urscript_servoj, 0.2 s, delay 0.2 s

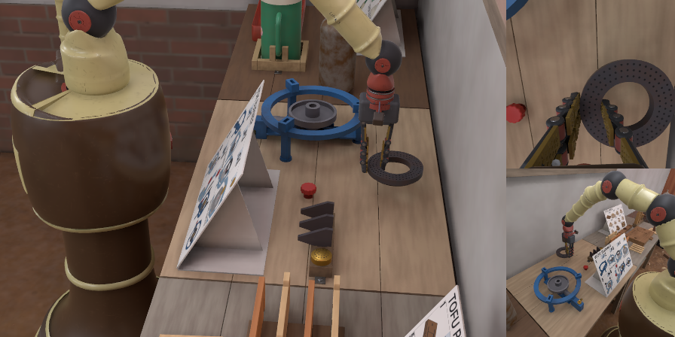R joints 24 43 25 68 0 44 -94, 670 -284 93, -1 0 -100, 94 -34 -1, 29. Torso joints 266. Base. Camera 35 -1793 1130, 18 82 -55, 97 -22 -1
servoj([0.4168, 0.7551, 0.4355, 1.1824, -0.0042, 0.7674, -1.6395])
rq_move(198)
set_torso([0.266])
set_base([0.000, 0.000, 0.0000])

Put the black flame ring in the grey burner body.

servoj([0.3260, 0.5499, 0.4865, 1.3696, -0.0023, 0.7334, -1.5500])
rq_move(255)
